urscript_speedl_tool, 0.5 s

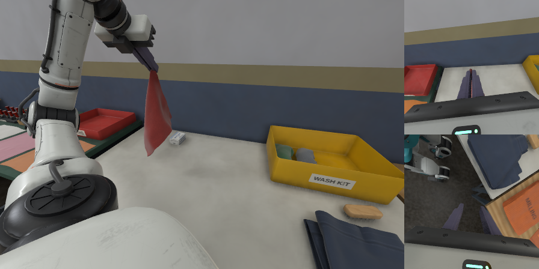R 418 240 -207, 7 98 16, 84 -15 53, 50. L -164 45 552, 15 62 77, 98 0 -20, 5. Base. Head 57 29. Camera 461, 0 48 88, 100 0 0

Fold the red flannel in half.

speedl(in_tool([0.000, 0.000, 0.000, 0.00, 0.00, 0.00]), a=5) # right
rq_move(155) # right
speedl(in_tool([0.000, 0.000, 0.000, 0.00, 0.00, 0.00]), a=5) # left
rq_move(244) # left
set_base([0.000, 0.000, 0.000])
set_head([0.00, 0.00])
